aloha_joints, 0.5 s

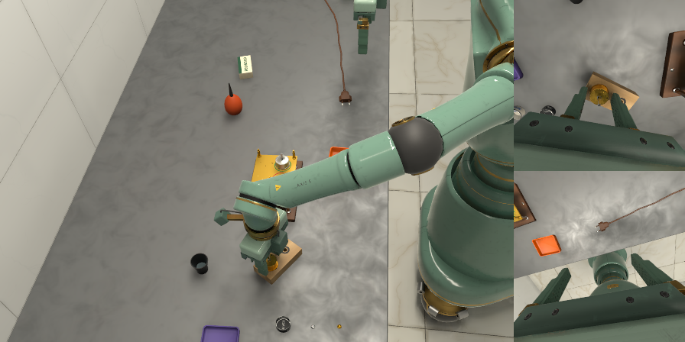R joints 133 11 -94 101 -94 105 -125, 412 14 1039, 0 0 -100, 0 -100 0, 110. L joints -51 128 27 61 149 -75 -5, 556 542 843, 0 -1 -100, -30 -95 1, 44. Torso joints 222. Camera 339 1110 1835, 23 -61 -76, -97 -21 -12
[-0.890, 2.229, 0.474, 1.071, 2.595, -1.315, -0.092, 0.40, 2.321, 0.196, -1.643, 1.765, -1.641, 1.825, -2.181, 1.00, 0.222]

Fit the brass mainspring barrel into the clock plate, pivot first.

[-0.885, 2.228, 0.470, 1.080, 2.584, -1.306, -0.088, 0.20, 2.321, 0.196, -1.644, 1.765, -1.641, 1.825, -2.182, 1.00, 0.222]
